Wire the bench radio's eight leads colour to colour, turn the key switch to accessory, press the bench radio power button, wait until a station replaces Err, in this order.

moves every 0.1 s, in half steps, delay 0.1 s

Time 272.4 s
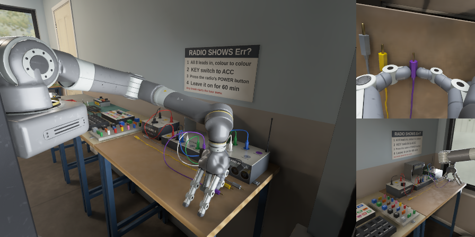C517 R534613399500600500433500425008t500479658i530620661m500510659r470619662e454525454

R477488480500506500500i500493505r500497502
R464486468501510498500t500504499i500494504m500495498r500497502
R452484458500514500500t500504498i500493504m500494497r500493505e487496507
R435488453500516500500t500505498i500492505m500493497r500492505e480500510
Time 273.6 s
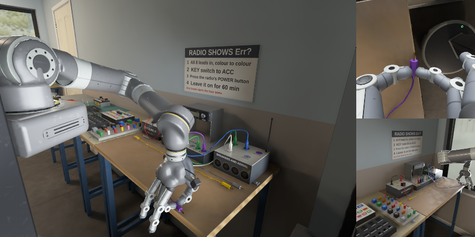C517 R501610376501600500416501446005t500481658i530596676m500510660r470597675e448524457

R525510481
R517512488
R508512493
R503508500
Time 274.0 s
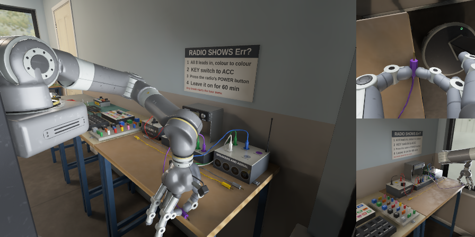C517 R505612372500600500415500447005t500481658i530595676m500509660r470595676e453526454

hold
hold
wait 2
R500504500t500502499m500495498
Rt500501500m500499500
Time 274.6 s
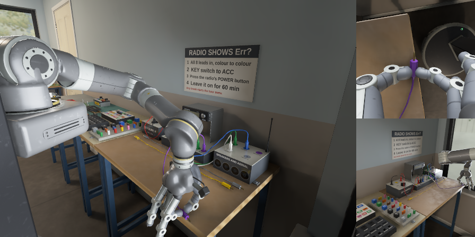C517 R505612372500600500415500447005t500481658i530595676m500509660r470595676e453526454

R498504499502500497500t500498500m500501500
R497506498505500494500t500497500m500503500
R497508498510500487500t500496500m500505500
R496510499514500478500t500496500m500505500
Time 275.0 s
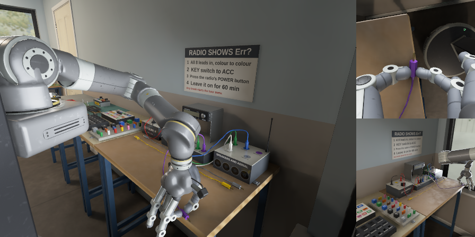C517 R505613372505600504416507447010t500478657i530595676m500512660r470595676e453525454

R496510499519500469500t500496500
R497508500522500464500e531486486
R499508502522500469500e539490479
R499506502518500473500t500498501
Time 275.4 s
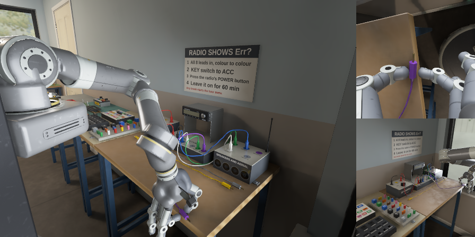C517 R505615372529594518421534450017t500475657i530595676m500515660r470595677e459522451

R500504500511500483500
hold
hold
R500500503t500506501i500530481m500496500r500530480
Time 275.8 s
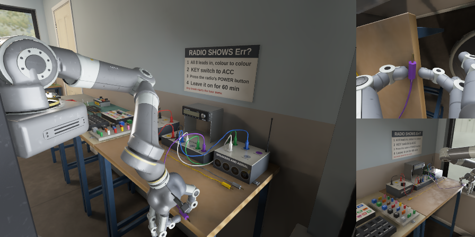C517 R506615373536590523424543451018t500474657i530595676m500515660r470595677e463521449

R498500503t500507501
Rm500500501
R499502502t500506500
R497496500t500506499m500500499
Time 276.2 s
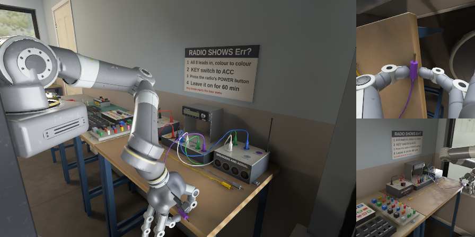C517 R506614373536590523424543452015t500478659i530624658m500515661r470624657e463521449

R494486501498496503500t500506499
R488480503496480509500t500505499
R480480507491462516500t500501499m500496498r500500501
R474484511486448522500t500502498i500497502m500491496r500496504
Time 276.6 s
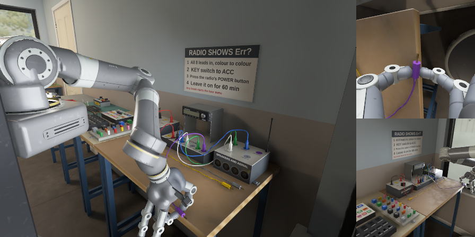C517 R502611373527593524429536439010t500482658i530624657m500516661r470625657e461522450

R468486516485438526500t500504497i500493506m500488494r500493506
R467488517484434528500t500505496i500492506m500489494r500493506
R467490517484434528500t500507497i500492506m500489495r500492506e453548509
R463494519485434529500i500492506r500492506e444554510
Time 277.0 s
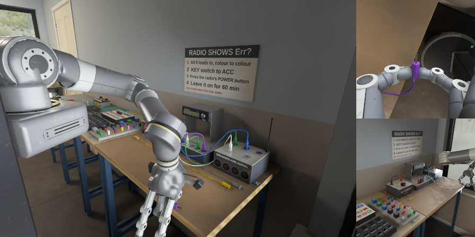C517 R494608377496598517463514408008t500482657i530616664m500513659r470617663e452531453

R457500520485436526500t500506497i500492505r500492506
R450512520485436526500i500492505r500492505
R444520520484434528500i500492505r500492505e417538512
R446524521484436528500i500492505r500492505e418514518
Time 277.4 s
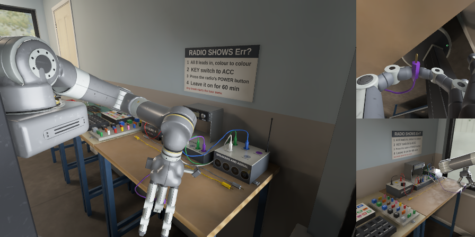C517 R485609380474597499505500400007t500482658i530608669m500513660r470608670e439540454

R451526521485440526500i500492505r500492505e424502517
R471526518489450521500i500493504e443498512
R490524513491464516500e470494507
R500514507496480509500e489494504
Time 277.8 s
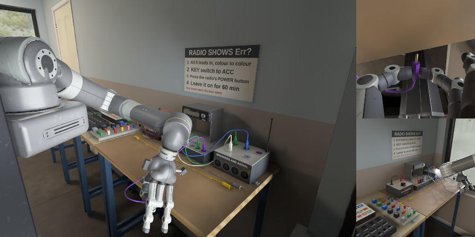C517 R476615384462589474549495413007t500482658i530598675m500513660r470600675e422541458

hold
R500500500
hold
R502500501
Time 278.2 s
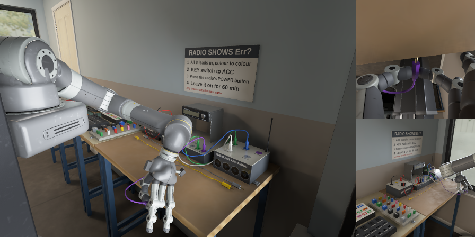C517 R476616384462588472551496414007t500482658i530598675m500513660r470599675e422541458

R506500509
R511498516498500499500
R513490513498498493500
R514480508497496488500
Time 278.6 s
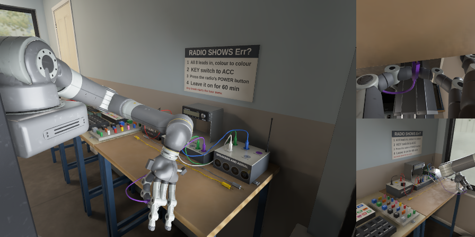C517 R478615387464589471552494415008t500482658i530598676m500513660r470599675e420540459

R516476509495494484500
R516478512496494482500e460492507
R515482514496494482500e464480510
R516484515495496484500
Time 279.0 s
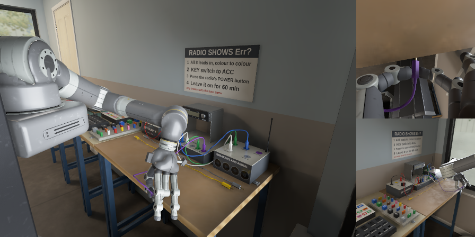C517 R481611389475591468554485417007t500482657i530598676m500513660r470599675e414540460

R518490516493496482500
R516494515495496484500e459498501
R510494510497496490500e481484505
R505490504e498478509
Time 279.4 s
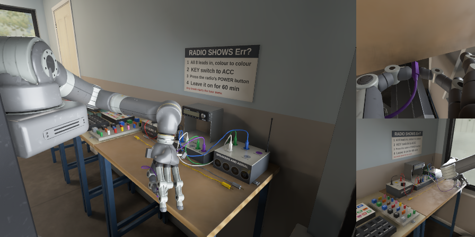C517 R485609392488592464554475420007t500482657i530598676m500513660r470599675e406537461

R504480501501504498500
R509468502501512498500
R524450511503526500500
R547434521503542500500
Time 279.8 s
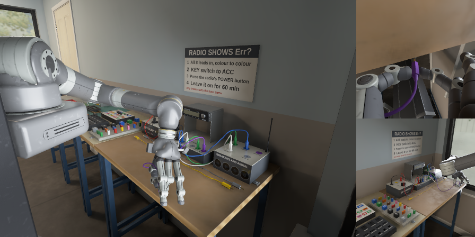C517 R486603392486593465548476416007t500482657i530598676m500513660r470599675e408532463

R563426526504556498500
R571422529506564499500e618400497
R573420530506564499500
R574422529507564498500
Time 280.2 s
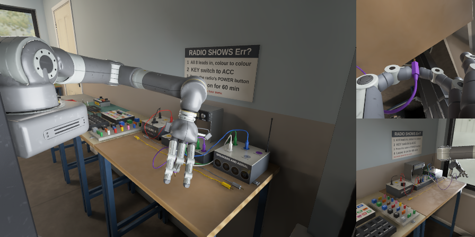C517 R502584400473594479502479402007t500482657i530598676m500513660r470599675e436507464

R575426530507564498500
R578434532507564498500
R585450537507566498500e579422450
R591466539507566498500
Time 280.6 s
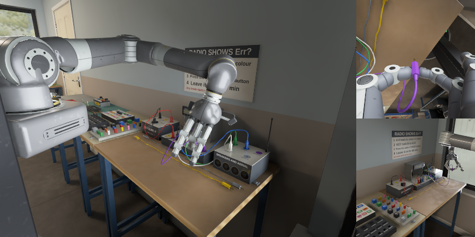C517 R520570408469595498454483413007t500482657i530598676m500513660r470599675e456485454

R594478542507564498500
R590482541505560496500
R553490526504538498500
R516498509
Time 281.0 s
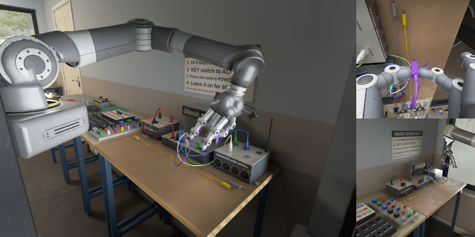C517 R538565415473595513422486439007t500482657i530598676m500513660r470599675e468476443

hold
hold
R500502500501500498500
R500502500
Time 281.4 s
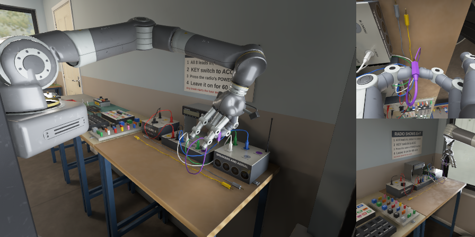C517 R538566416473595514422487439007t500482657i530598676m500513660r470599675e468476443

hold
R502500501500502500500t500508497m500487493r500501499
R533494516501522498500t500513493i500501499m500478486r500503498
R573486533504548498500t500519489m500470478r500502498
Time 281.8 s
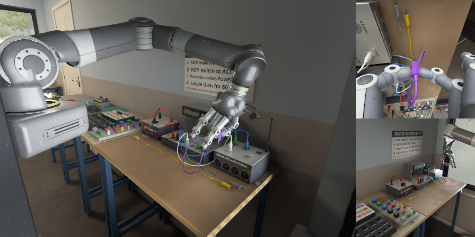C517 R539566416474595515420488441007t500483657i530598676m500513660r470599675e468476443

R594484542507562498500i500500499r500499500
R598482543507566498500t500519488i500498501m500469478r500496501e538496461
R594482545507566498500i500497501r500495502
R593482546506564495500r500496502
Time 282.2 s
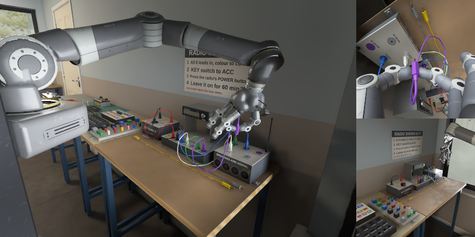C517 R562561427487595529401490490006t500483657i530596675m500513660r470597675e478474433

R596490543506558495500
R596502539505550496500
R583530530504532498500
R564558521502514497500
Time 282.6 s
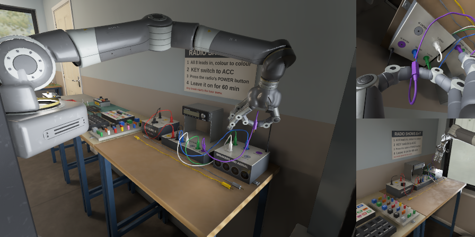C517 R583563435500594534404491525006t500483657i530595676m500513660r470595676e486480425

R540574513
R518576509502502497500
R504564505
R500548503
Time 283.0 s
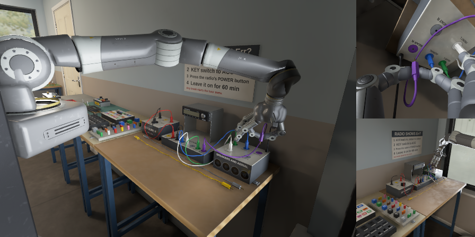C517 R588577437502594535404491527006t500483657i530595676m500513660r470595676e491489421

R500528500
R500510500
hold
hold
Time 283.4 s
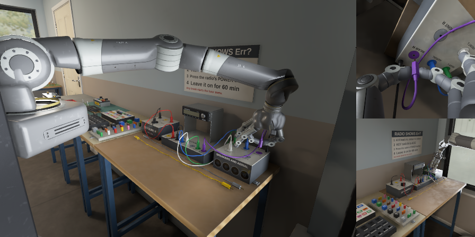C517 R589582438502594535404492527006t500483657i530595676m500513660r470595676e491493421

hold
hold
Ri500506497r500507497
Ri500517491r500519489
Ri500518489r500518489
